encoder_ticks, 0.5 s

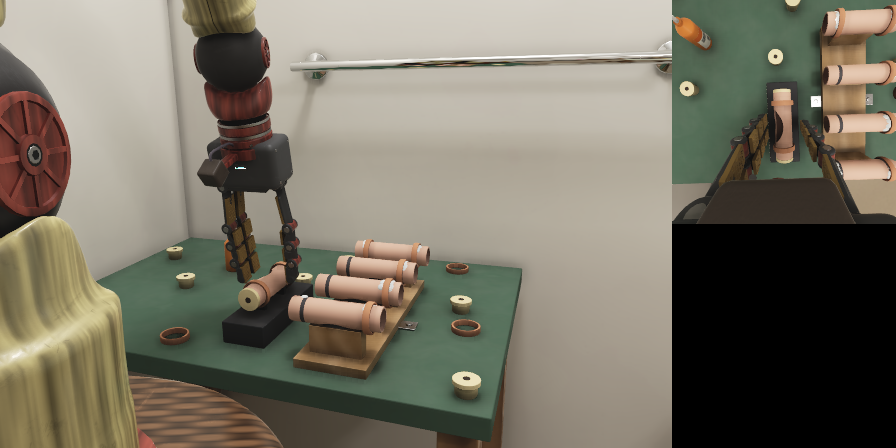R joints 12 1 37 109 -6 21 16, 510 -112 84, 19 -8 -98, -39 -92 0, 53. Torso joints 153. Camera -233 -183 336, 97 -3 -26, -4 -100 -2
2184,2054,2468,3292,1976,2288,2235,53,153

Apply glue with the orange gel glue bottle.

2184,2071,2474,3291,1969,2269,2243,26,152
